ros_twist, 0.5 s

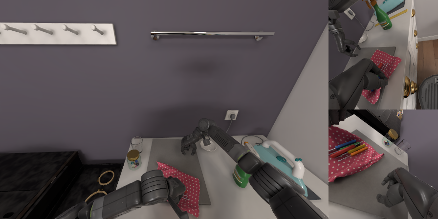R 578 -125 283, -1 -14 -99, 12 98 -14, 17, tips 15 25 124, 15 69 125, 7 43 74, -10 40 66, -21 39 60. L 325 -31 281, -7 6 -100, -72 69 9, 0, tips 13 -40 126, 18 -50 125, 6 -45 63, -10 -43 56, -22 -42 51. Base. Camera 94 3 821, 89 4 -45, 4 -100 0

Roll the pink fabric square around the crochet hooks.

right_twist: {linear: {x: 0.000, y: 0.000, z: 0.000}, angular: {x: 0.00, y: 0.00, z: 0.00}}
right_gripper: {position: 0.017}
right_thumb: {thumb_x: 0.000, thumb_y: 0.000, thumb_z: 0.000}
right_index: {index_x: 0.000, index_y: 0.000, index_z: 0.000}
right_middle: {middle_x: 0.000, middle_y: 0.000, middle_z: 0.000}
right_ring: {ring_x: 0.000, ring_y: 0.000, ring_z: 0.000}
right_little: {little_x: 0.000, little_y: 0.000, little_z: 0.000}
left_twist: {linear: {x: 0.042, y: 0.007, z: 0.034}, angular: {x: -0.04, y: -0.04, z: 0.01}}
left_gripper: {position: 0.000}
left_thumb: {thumb_x: 0.000, thumb_y: 0.000, thumb_z: 0.000}
left_index: {index_x: 0.000, index_y: 0.000, index_z: 0.000}
left_middle: {middle_x: 0.000, middle_y: 0.000, middle_z: 0.000}
left_ring: {ring_x: 0.000, ring_y: 0.000, ring_z: 0.000}
left_little: {little_x: 0.000, little_y: 0.000, little_z: 0.000}
cmd_vel: {linear: {x: 0.000, y: 0.000}, angular: {z: 0.000}}
